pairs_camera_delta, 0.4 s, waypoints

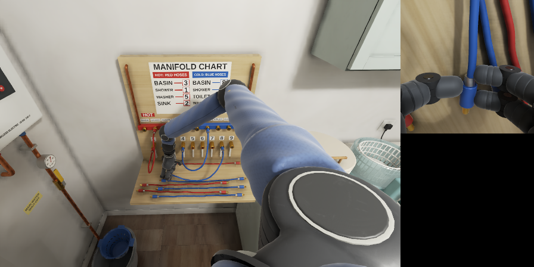R -196 269 1204, -7 77 63, -37 57 -74, 10, tips 0 -16 158, 15 15 159, -15 18 159. Base. Head -48 37. Camera 968, 0 -80 -60

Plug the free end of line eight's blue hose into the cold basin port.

position x=+32 y=+66 z=-93 rotation rx=-0.2 ry=+0.4 rz=+0.3 grip=-10 thumb thumb_x=+0 thumb_y=+12 thumb_z=-7 index index_x=+0 index_y=-11 index_z=-5 middle middle_x=+0 middle_y=-9 middle_z=-5 | base forward=+0 left=+0 turn_left=+0.0
